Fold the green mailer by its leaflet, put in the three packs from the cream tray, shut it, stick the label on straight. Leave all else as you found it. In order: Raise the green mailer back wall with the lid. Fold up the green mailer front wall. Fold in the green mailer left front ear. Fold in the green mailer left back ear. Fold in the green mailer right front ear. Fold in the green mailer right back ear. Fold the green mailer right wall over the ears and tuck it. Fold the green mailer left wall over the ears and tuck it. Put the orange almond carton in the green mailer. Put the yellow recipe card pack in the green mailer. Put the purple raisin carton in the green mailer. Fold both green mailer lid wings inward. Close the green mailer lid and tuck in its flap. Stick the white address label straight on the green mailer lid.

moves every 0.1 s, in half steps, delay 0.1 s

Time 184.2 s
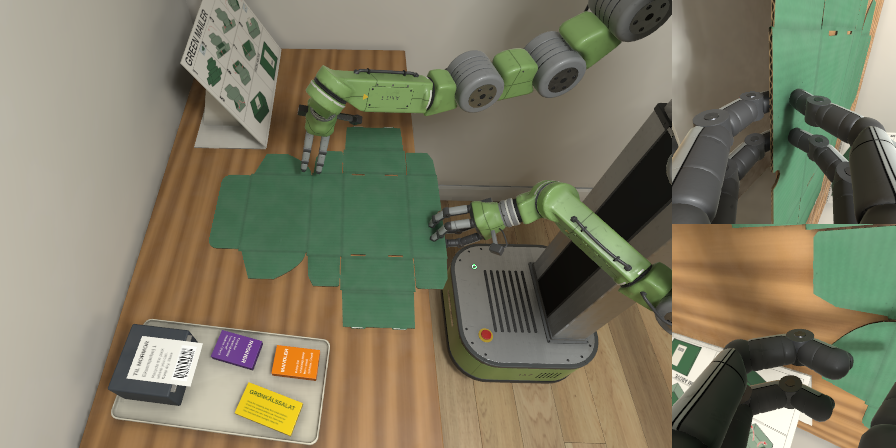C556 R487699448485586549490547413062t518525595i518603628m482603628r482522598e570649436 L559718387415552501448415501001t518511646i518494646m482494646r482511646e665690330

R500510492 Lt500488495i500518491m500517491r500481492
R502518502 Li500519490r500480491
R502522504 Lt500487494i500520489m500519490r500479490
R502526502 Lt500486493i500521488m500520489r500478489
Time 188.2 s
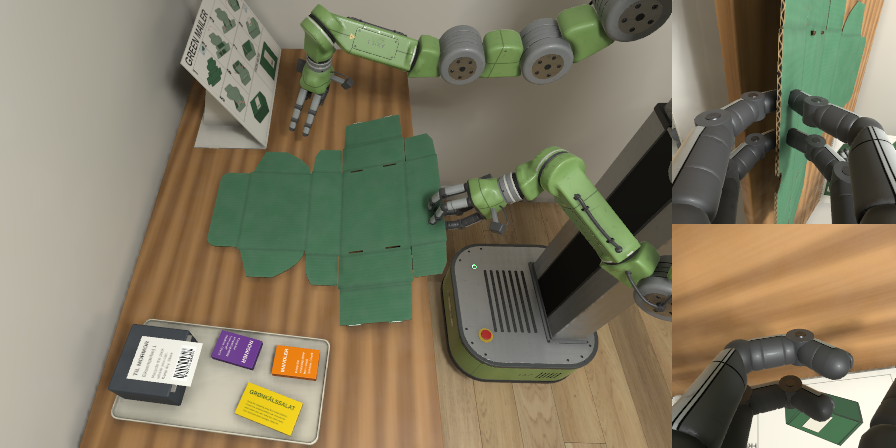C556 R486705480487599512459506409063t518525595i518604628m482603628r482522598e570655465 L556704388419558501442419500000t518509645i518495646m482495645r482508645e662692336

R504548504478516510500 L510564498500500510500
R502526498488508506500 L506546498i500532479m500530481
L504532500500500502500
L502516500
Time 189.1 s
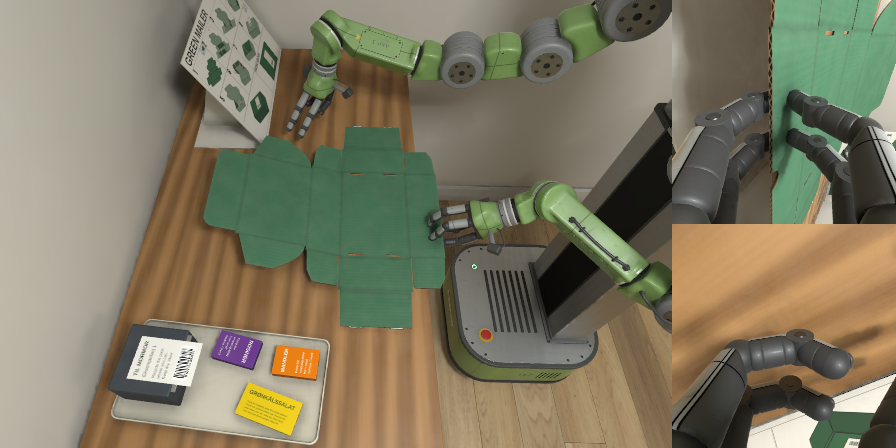C556 R486714481482598500450491414063t518525595i518604628m482603628r482522598e573660468 L558717388414551502449414500000t518508645i518495646m482494646r482509645e665691331

R500498498
hold
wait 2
R500506498 Lt500490495i500518490m500517491r500483492
R498514494 Lt500499500i500501500m500501500r500499500
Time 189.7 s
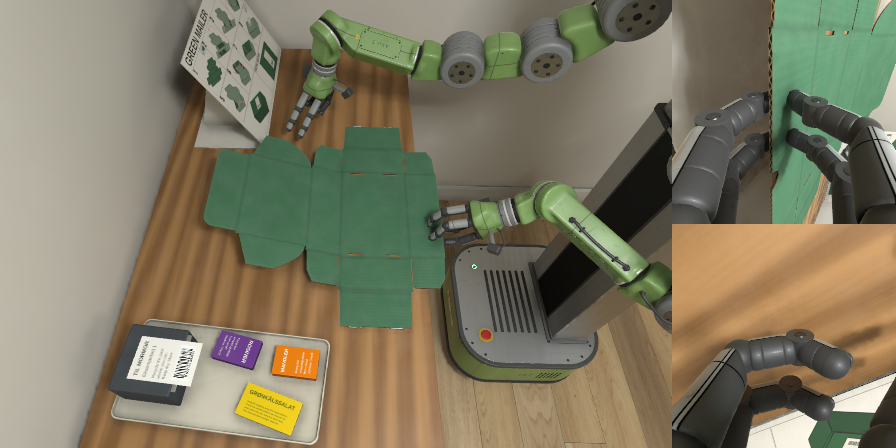C556 R486714481482598500450491414063t518525595i518604628m482603628r482522598e573660468 L558717388414551502449414500000t518509645i518495646m482494646r482509645e665691331

R498522492 Lt500501500i500499500m500499500r500501500
R496528490 L502502498t500501500i500499500m500499500r500501500
R496526490 L508500500t500501499i500499499m500498499r500502500
R498518492 L516500498t500502499i500498499m500498499r500502499
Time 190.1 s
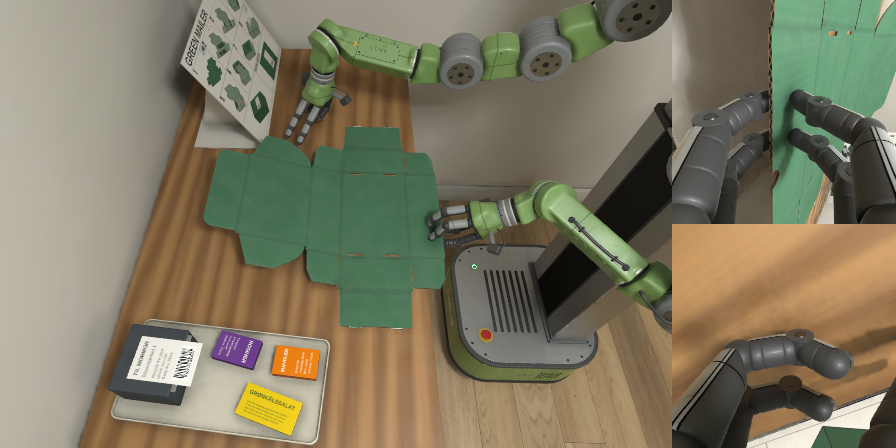C556 R485720479483598500450491414063t518525595i518604628m482603628r482522598e572661467 L559718388415553502447415501004t518512646i518492647m482492647r482512646e665691331

L528498497t500503499i500496499m500496499r500503499
L538494499i500497500m500497500r500503499
L536472505500500496500i500497500m500497500r500502500
R502500500 L524452514500500490500t500500501i500494501m500495501r500501501
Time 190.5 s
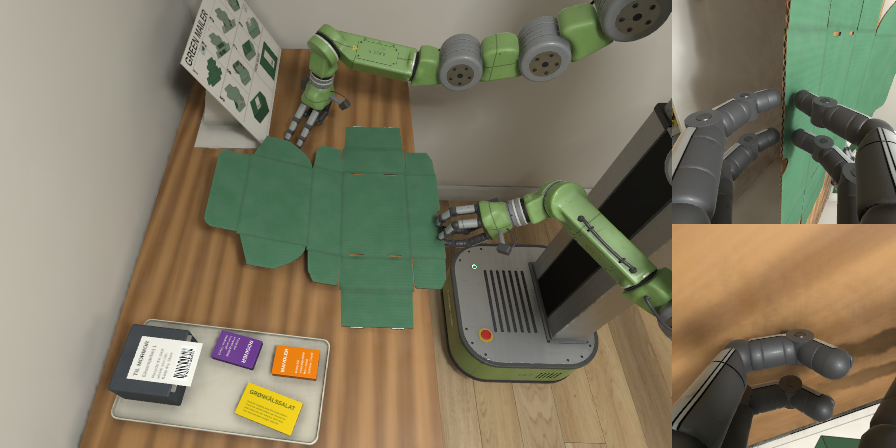C556 R485721478482598500450491414063t518525595i518604628m482603628r482522598e572661467 L565716388416554501446416501010t518515645i518489646m482489646r482515645e663689325

R502500500 L497442528500500486500
L467450543500500482500t500501501i500496500r500500501
L437468555500500480500t500501501r500500501
L419486564500500480500
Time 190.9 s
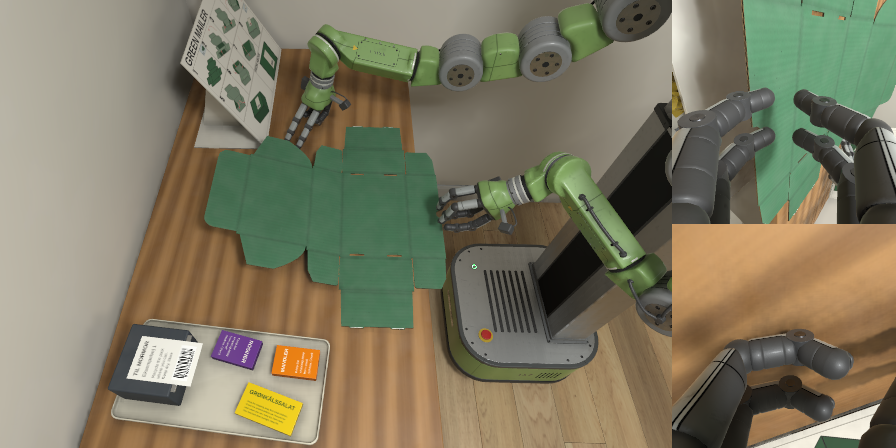C556 R485721478482598500450491414063t518525595i518604628m482603628r482522598e572661467 L559707396423564501436423501015t518515646i518484647m482485647r482516646e654694340

L411494566500500480500
L411496564500500480500
L411496564502500480500
L415496562502500482500
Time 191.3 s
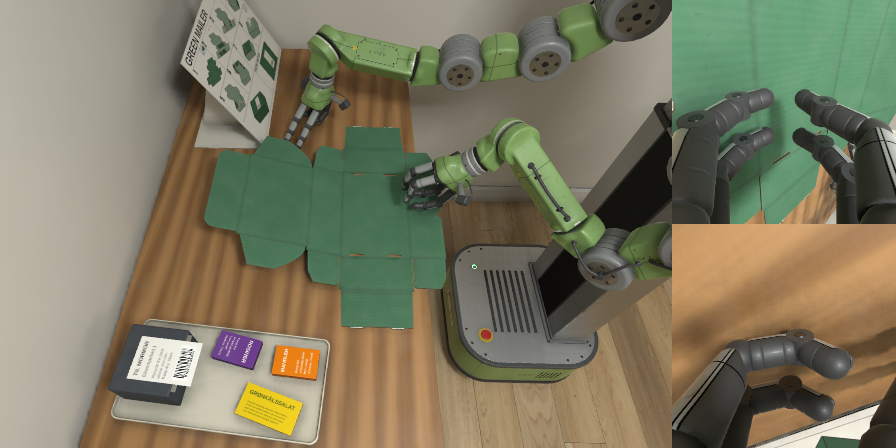C556 R485721478482598500450491414063t518525595i518604628m482603628r482522598e572661467 L540706410433574501426433501016t518516646i518484646m482485647r482516646e634694363

L431496551500500486500
L451498537500500490500
L476498518500500494500
L494498504
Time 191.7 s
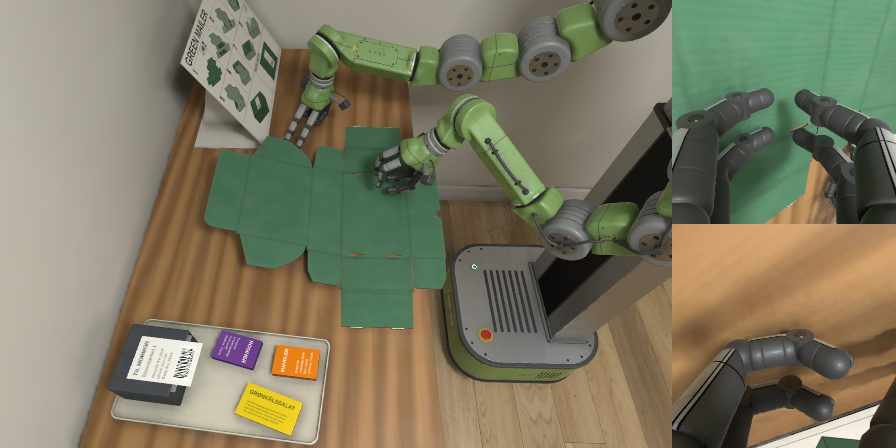C556 R484721479482598500450491414063t518525595i518604628m482603628r482522598e572661467 L529706418440580500420440501016t518516646i518484646m482485647r482516646e620690374

hold
hold
hold
hold
R498500494 L502510500t500495500i500504500m500505500r500495500
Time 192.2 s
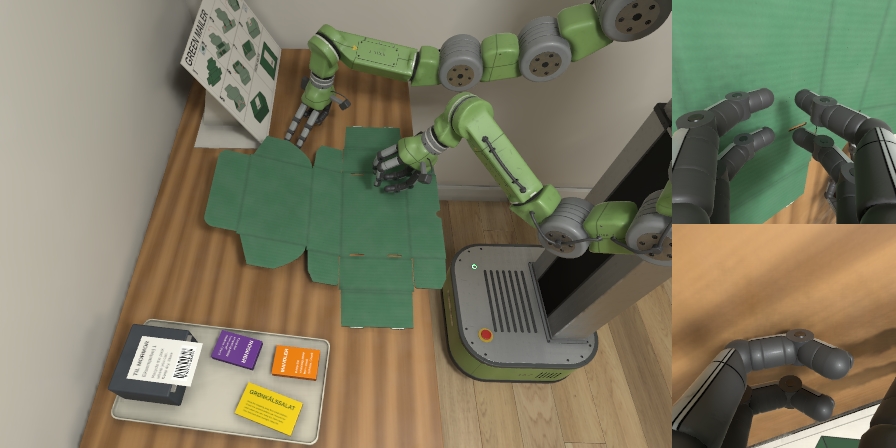C556 R485721478482598500450491414063t518525595i518604628m482603628r482522598e572661467 L529706418440580501420440501016t518516646i518484646m482485647r482516646e620690374

R494500488 L502520500
R494498488 L500530500t500495500i500504500m500505500r500495500
R496496492 L500534500t500495500i500505500m500506500r500495500
R496498486 L500530498t500495500m500505500r500495500
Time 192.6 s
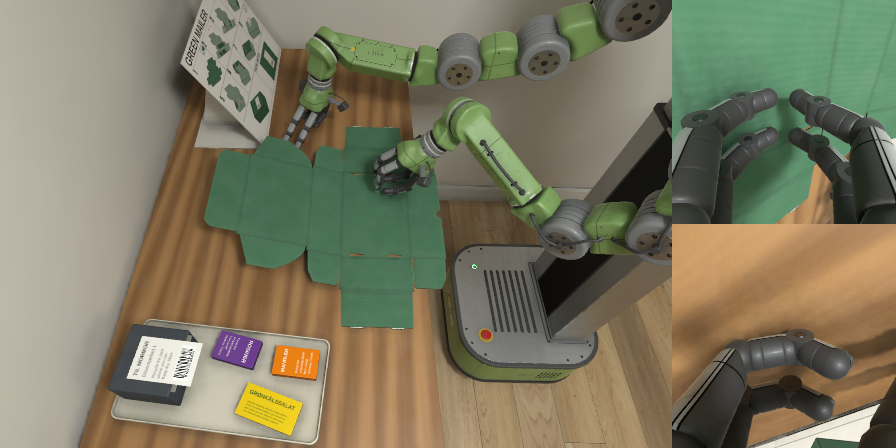C556 R483721477482598500450491414063t518525595i518604628m482603628r482522598e571660466 L529711418440580500420440501007t518510646i518488646m482489647r482511647e621692373

R492498478 L502526500t500495500i500505500m500506500r500495500
R485496472 L502522498t500496500i500504501r500495500
R481498468 L502522498i500502501
R479498470500498502500 Lt500495498i500502499m500504498r500492497
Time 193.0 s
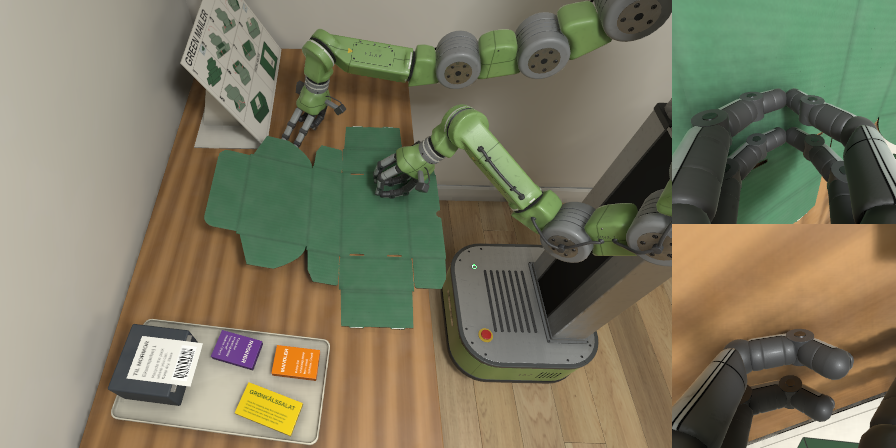C556 R481721472482598500450491414063t518525595i518604628m482603628r482522598e568656464 L529714418439579501421439501000t518508648i518496646m482497646r482509648e622692372

R477494474498496504500 L498520498t500493497i500502499m500504498r500490496
R480474482490488508500
R484454488484480510500 Li500501499r500491496
R498440494484472508500 Lt500494497
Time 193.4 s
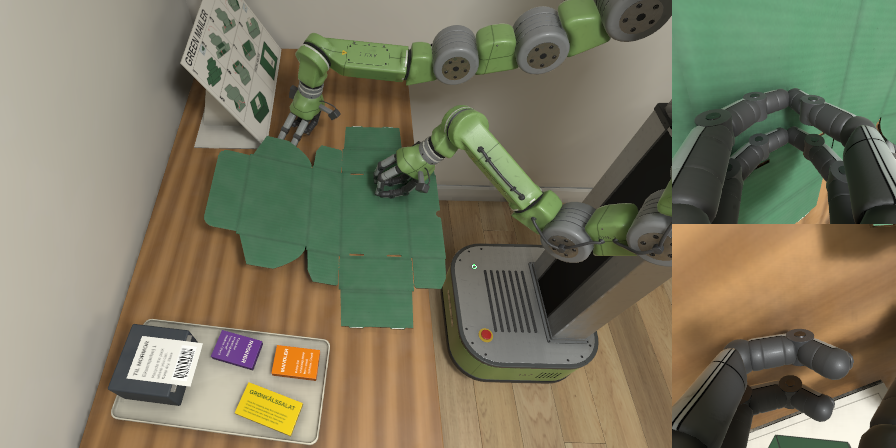C556 R476717467479598495456486412063t518525595i518603628m482603628r482522598e566654464 L529714419440580501420440501000t518508648i518497645m482498646r482509648e622692372

R512432494486468502500i500503497 Li500500499
R526436489488464496500 Lm500502498r500492496
R536444483492462490500e500468508 Lt500495498i500499500m500502499e504506496
R548462475494462486500i500503497e502472500 Li500499500e504508496
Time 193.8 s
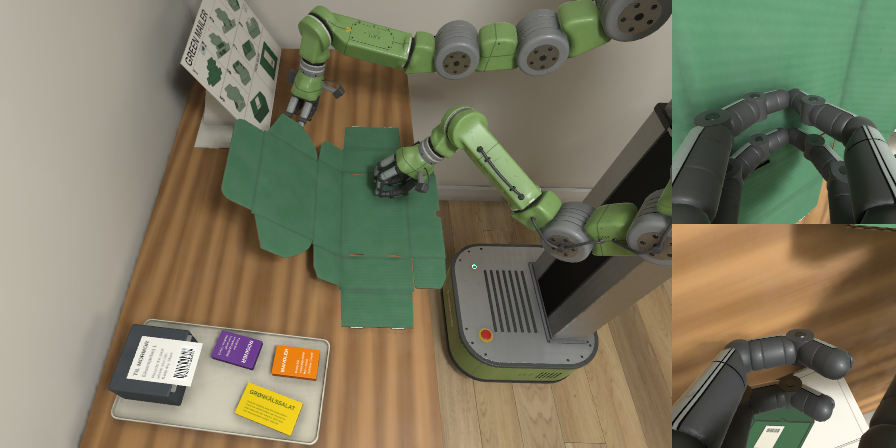C556 R480705465481596481478477405062t518525595i518603629m482603628r482522598e568651467 L529714419440580501420440501000t518508647i518497645m482498645r482509648e622692372

R555480467496466484500 Lm500501499r500492497
R559506461500474484500i500502498 Li500499500r500493497e510498492
R555522459502484486500i500501499 Lt500496498i500498500
R553534459504492490500 Lm500501499
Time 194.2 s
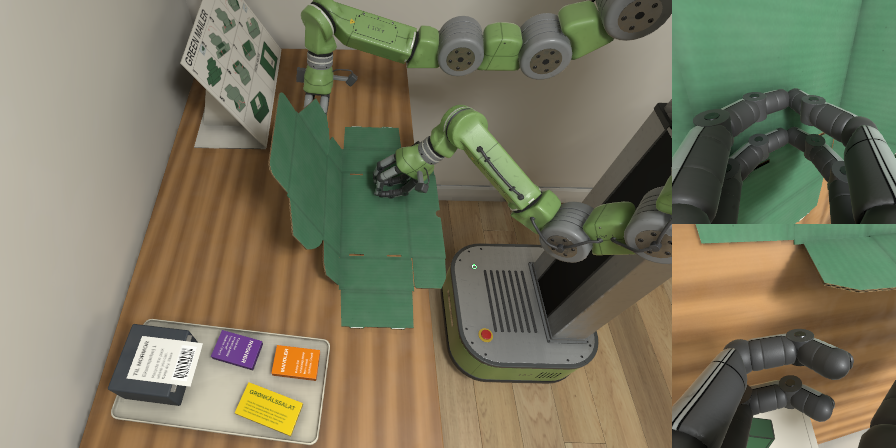C556 R491702459495597477496476403063t518525595i518604628m482603628r482522598e571652464 L529714419440580501420440501000t518508647i518497645m482498645r482509648e622692372

R553538463504496494500
R557534473
R558526483502498498500 Lm500500499r500494497
R546518493 Li500497500
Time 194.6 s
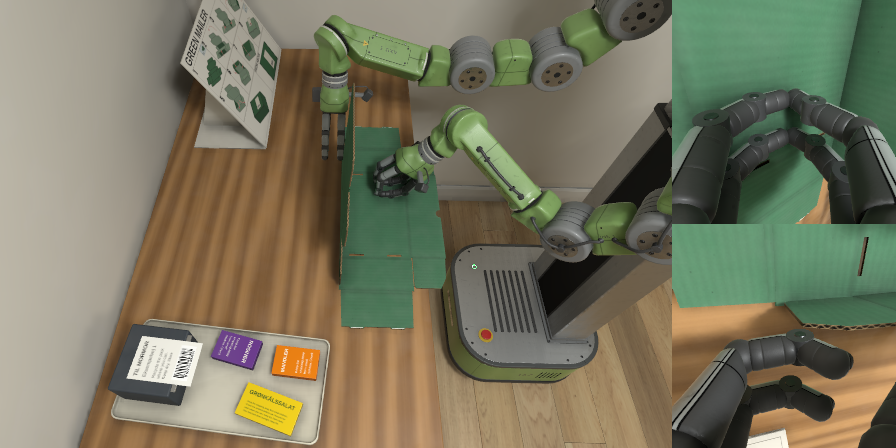C556 R502709452499598478497478402065t518525595i518605626m482603628r482522598e580662460 L529714419440580501420440501000t518509647i518497644m482498645r482509647e622692372

R532512497t500499499 Lt500497497
R516506500t500497499 Lt500497498
R506504498t500496501 Li500497501m500499500
Rt500495502 Lr500495498
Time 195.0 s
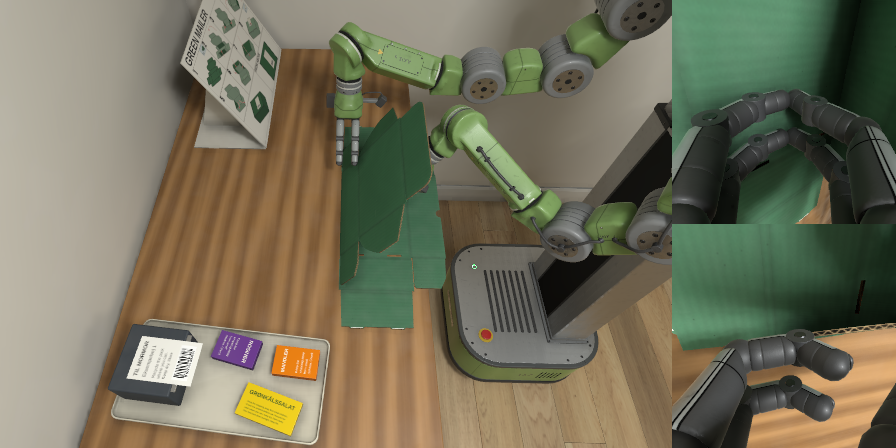C556 R508711452499598478497478402066t518523593i518605627m482603628r482522598e584665460 L529714419440580501420440501000t518509646i518497643m482498644r482509647e622692372

Rt500495502 Li500496501
R502502500t500496500
R506504500t500499497
R510506500t500504498
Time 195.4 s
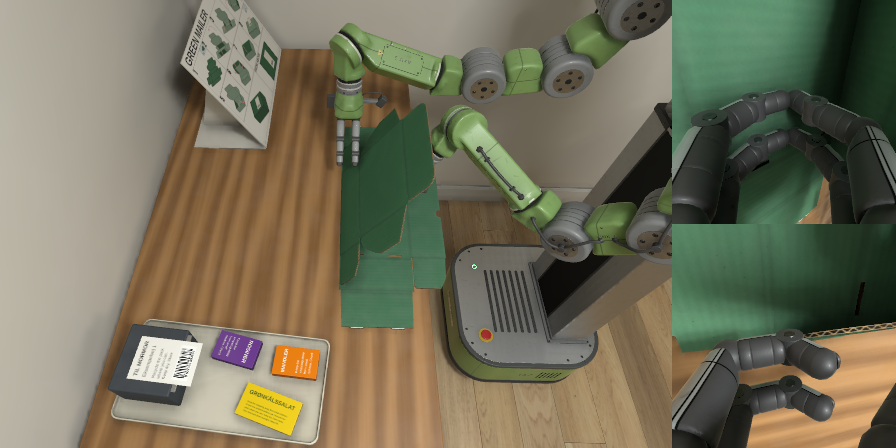C556 R508711452500598478497478402072t518518594i518605626m482603628r482522598e584665460 L529714419440580501420440501000t518509646i518497643m482498644r482510647e622692372

R514510500t500506500 Lt500497498
R518512500t500506502 Lm500498500
R512508500t500504502
R506504500t500503501 Lr500495498
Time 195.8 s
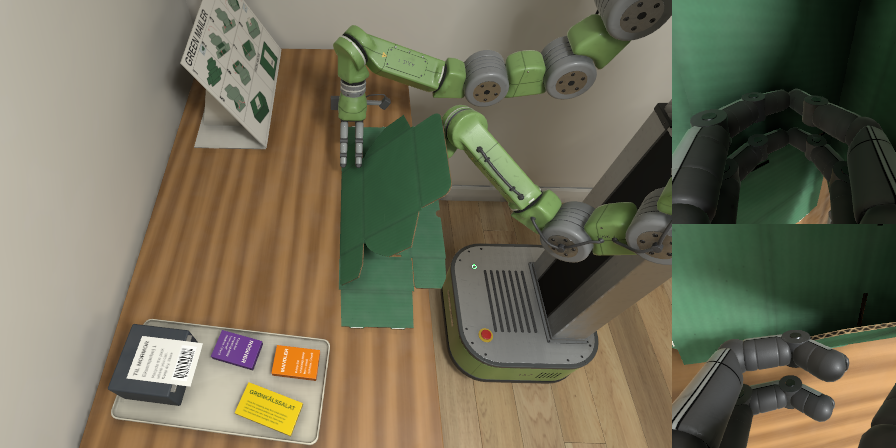C556 R511713452499598478497478402066t518524594i518606626m482603628r482522598e587668460 L529714419440580501420440501000t518509646i518497643m482498644r482510647e622692372

Rt500500499i500499500 Lt500497499i500495502
Rt500498498 Lt500498499r500496498
Rt500495501i500498501
Rt500494503i500497504
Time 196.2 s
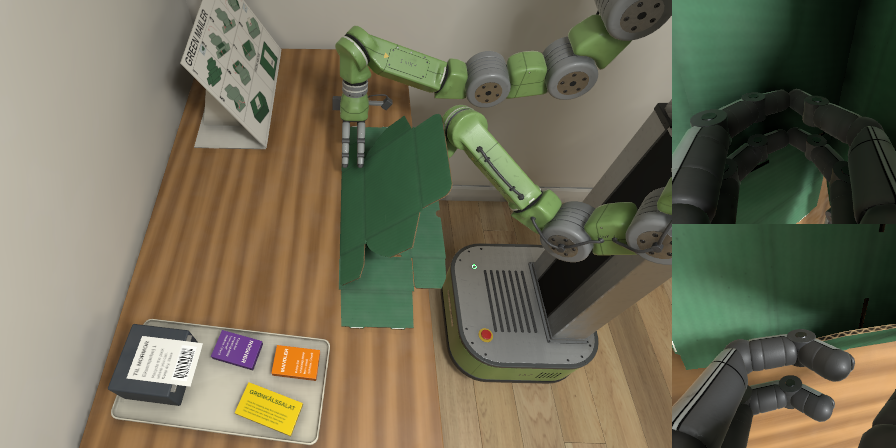C556 R511713452499598478497478402065t518524593i518605627m482603628r482522598e587668460 L529714419440580501420440501000t518509646i518497643m482498643r482510647e622692372

Rt500499501i500496504 Lm500497501
Rt500501498
R498500500t500503498i500495506
R492498500t500503500
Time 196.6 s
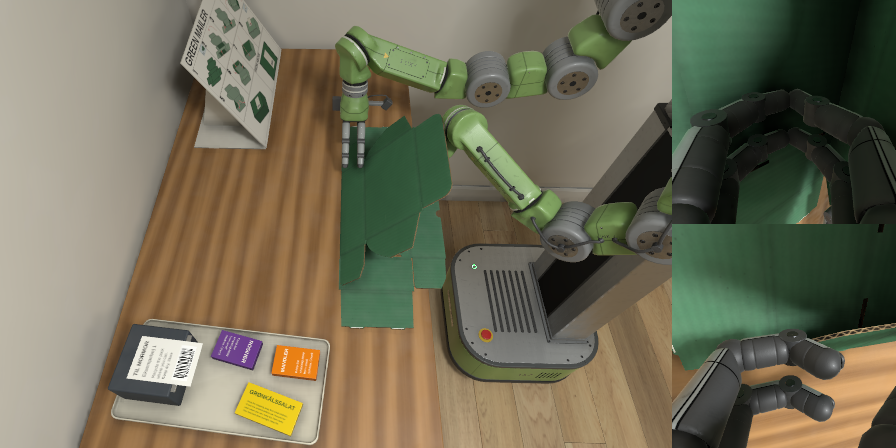C556 R511713452500598478497478403068t518522593i518605627m482603628r482522598e587667460 L529714419440580501420440501000t518510646i518497643m482498643r482510647e622692372

R468488501t500503501i500493506
R442480501t500502501i500496504
R418486504504500506500i500505495
R408496508506500510500i500505496 Lr500496498
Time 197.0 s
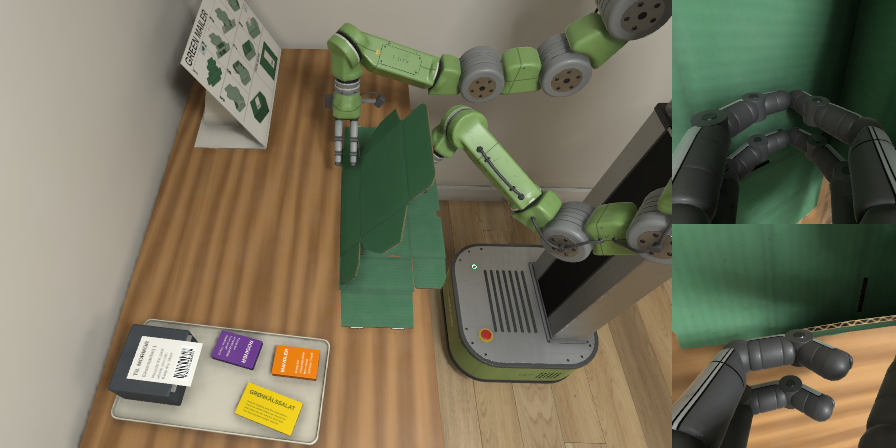C556 R503711452500598479498479402058t518525594i518599633m482603628r482522598e577661460 L529714419440580501420440501000t518510646i518497643m482498643r482510647e622692372

R422500510506500512500i500505496
R442500511506500512500i500504495 L502516498
R460494519508502512500i500504495 L502508498
R467484533512502512500 L502496498
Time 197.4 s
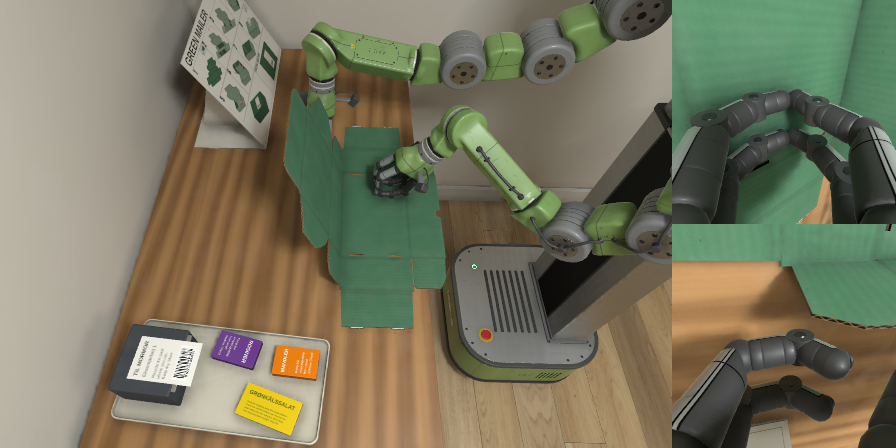C556 R488711455493598483499483401062t518525594i518603629m482603628r482522598e569653461 L529714419440580501420440501000t518510646i518497643m482498643r482510647e622692372

R471476555520502514500 L504478498
R473470575526502513500 L508462496502502502500
R494472586526504507500i500504496 L526456489502502506500t500489495i500511494m500511493r500486492
R518476586526504501500 L548466481500500510500t500481490i500524485m500523484r500474483
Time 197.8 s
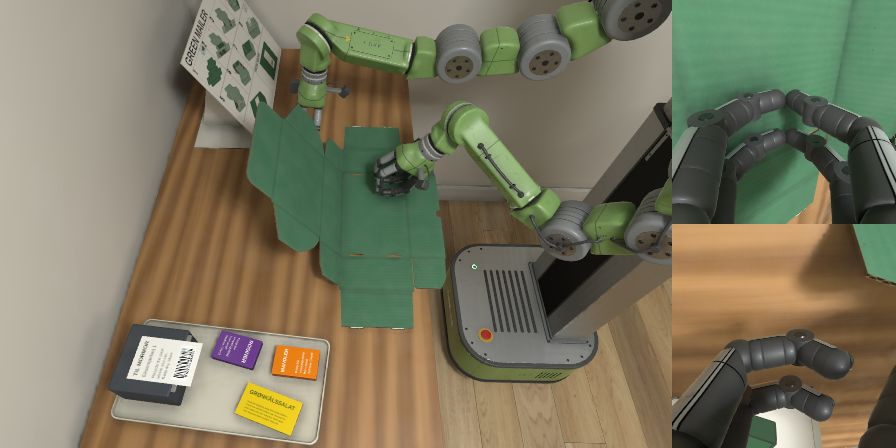C556 R481706468485599498498497400062t518525594i518603629m482603628r482522598e568651463 L529709418440580502420440501000t518508645i518493645m482494644r482508646e623691372

R545484567522504498500 L571478473500500516500t500504502i500496502m500493502r500504502
R569488545518502494500i500502498e542528501 L589488466500500518500t500505502i500494503m500491503r500507503e541512467
R590494520516502492500 L599492460500500518500m500490503
R602496502514502492500 L599494460500500520500t500501501i500498502m500494502r500503501
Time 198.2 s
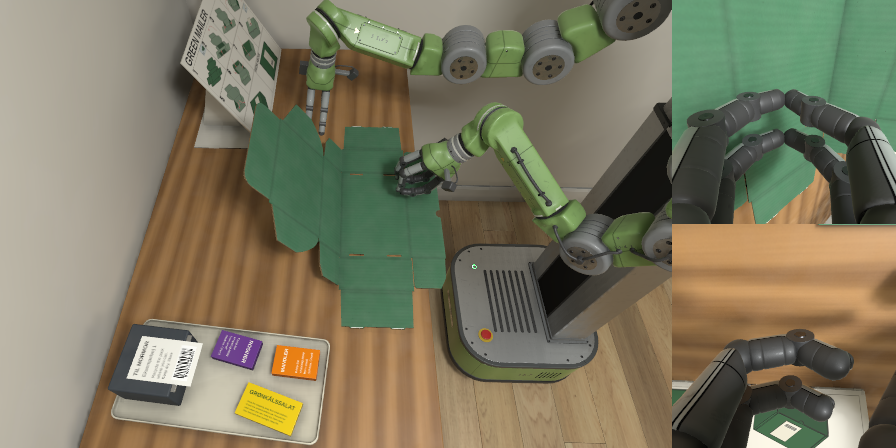C556 R492703482487598512496512401064t518525594i518604627m482603628r482522598e577658464 L545705413432573501427432501002t518509646i518491646m482490645r482510646e637696360

R606496488514502490500i500501499 L597498460500500520500
R602496480514502490500 L591508464500500520500t500499500i500502500r500498500
R585494460518502490500 L573532469500500520500t500497500i500504500m500496500
R567494437522502488500 L554558477500498520500t500497500i500504500r500497500
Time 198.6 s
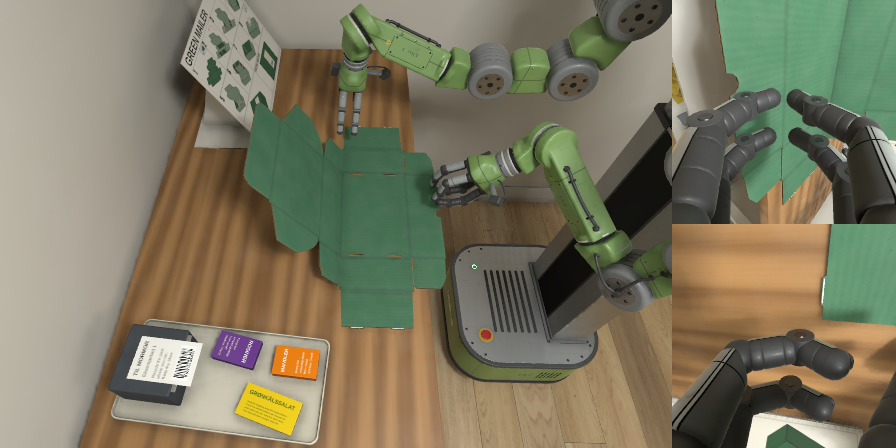C556 R513702480492597522496522403064t518525594i518604628m482603628r482522598e593665459 L564705405422562502438421501003t518509646i518490647m482486646r482511647e650695339

R540496413520502488500 L536562483500498516500t500497500i500504500m500497500r500496500
R516500398516500492500 L522548490500500512500t500498500m500498501r500496500
R502502392512500494500 L512528496t500499499i500503498m500501500r500498499
R498504396510500494500 Lt500489494i500517491m500515494r500485492e502484488
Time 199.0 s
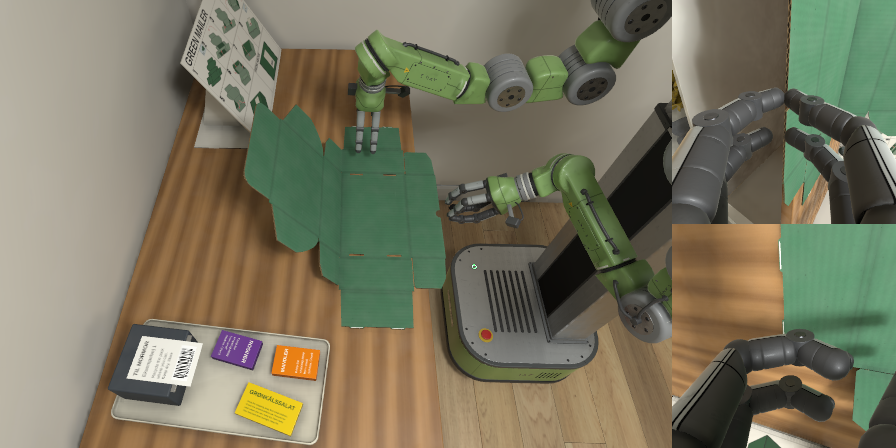C556 R520701462498594535497535406064t518525594i518604627m482603628r482522598e594663448 L570716401415553502447415501000t518507647i518493647m482482647r482507647e650694329

R498502416508500496500 Lt500480489i500529482m500528486r500474484
R501500440506500498500 Lt500486493i500521489m500518492r500483491e502486496
R501500470 L502500500t500494497i500510495m500503499r500497499
Lt500499500i500503499m500497502r500504502
